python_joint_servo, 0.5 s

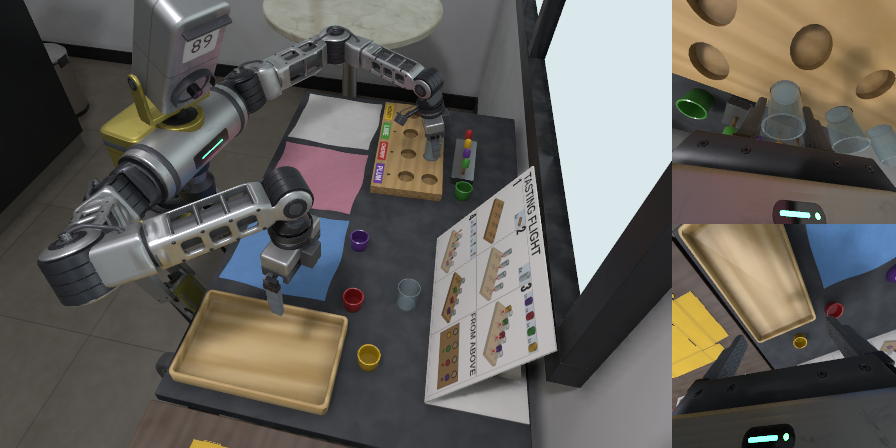R joints 128 45 -108 96 -63 97 -131, 430 -213 995, 0 0 -100, 0 100 0, 110. L joints 106 69 -108 86 85 -78 45, 496 464 839, 21 13 -97, -47 88 2, 47. Torso joints 271. Base. Camera 697 -627 1665, -28 62 -73, 90 43 1
right.servo_j([2.235, 0.777, -1.879, 1.683, -1.094, 1.693, -2.280])
right.gripper.move(0.110)
left.servo_j([1.846, 1.208, -1.883, 1.495, 1.484, -1.359, 0.778])
left.gripper.move(0.047)
torso.move(0.271)
base.move(0.000, 0.000, 0.000)

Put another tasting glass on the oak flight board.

left.servo_j([1.837, 1.214, -1.882, 1.497, 1.485, -1.345, 0.777])
left.gripper.move(0.072)
